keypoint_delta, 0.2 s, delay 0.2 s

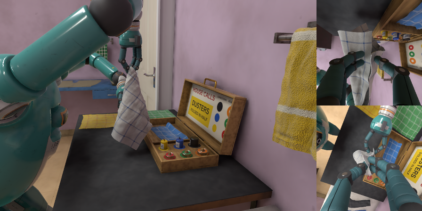R -108 80 850, -8 97 23, 72 -10 69, 0, tips 0 -6 147, 12 4 147, -12 5 148. L -103 248 894, 37 41 -84, 91 0 40, 22, tips 0 20 146, 12 -19 146, -12 -19 147. Base. Camera 413, 0 25 97, 100 -2 0

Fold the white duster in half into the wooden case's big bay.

Rt500509495i500493497m500492496 L500498504489500495513500506t500491500i500506500m500507500
